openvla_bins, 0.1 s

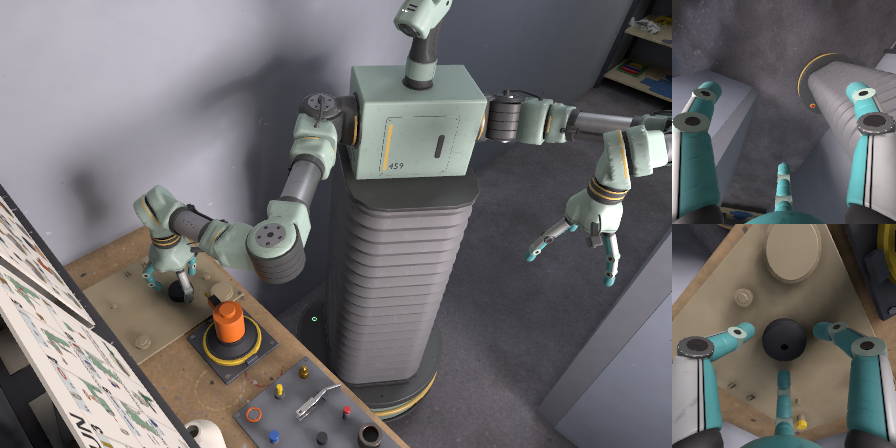R -365 141 1121, -5 72 69, -40 62 -68, 76, tips 0 -46 147, 40 23 147, -40 23 147. L 458 56 939, -5 72 70, -99 5 -13, 142, tips 0 82 147, 71 -41 147, -71 -41 147. Base. Camera 929, 5 -72 -69

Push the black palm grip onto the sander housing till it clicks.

128 129 129 128 128 128 136 128 128 128 128 128 128 128 128 128 128 128 128 128 128 128 255 128 128 128 128 128 128 128 128 128 128 128 128
